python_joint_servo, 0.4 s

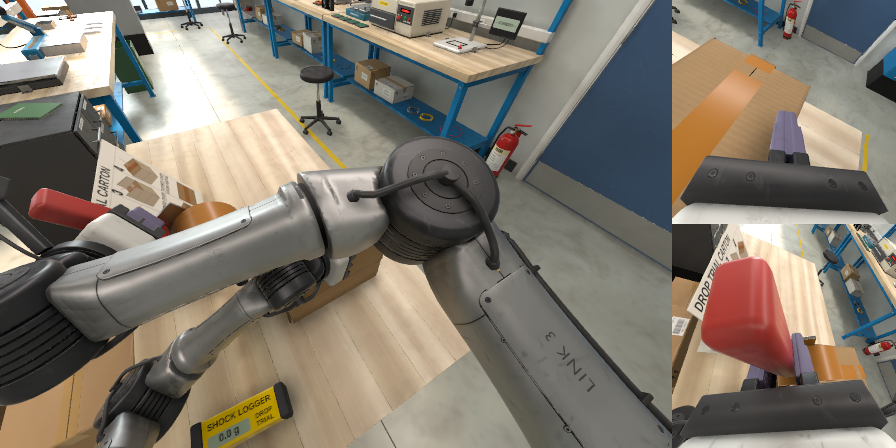R joints 108 -11 -89 93 -137 97 61, 495 199 367, 90 6 -43, 30 -79 53, 22. L joints 51 12 -53 113 -146 67 25, 516 -100 216, 54 -71 -46, -78 -62 5, 0. Torso joints 280. Base. Head -12 50. Camera 236 -16 625, 63 -13 -77, -21 -98 0
right.servo_j([1.882, -0.186, -1.552, 1.625, -2.385, 1.701, 1.066])
right.gripper.move(0.022)
left.servo_j([0.886, 0.203, -0.917, 1.977, -2.541, 1.173, 0.437])
left.gripper.move(0.000)
torso.move(0.280)
base.move(0.000, 0.000, 0.000)
head.move(-0.210, 0.873)

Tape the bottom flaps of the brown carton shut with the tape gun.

right.servo_j([1.926, 0.038, -1.430, 1.726, -2.320, 1.645, 0.988])
right.gripper.move(0.000)
left.servo_j([0.886, 0.202, -0.922, 1.972, -2.537, 1.181, 0.438])
head.move(-0.212, 0.872)
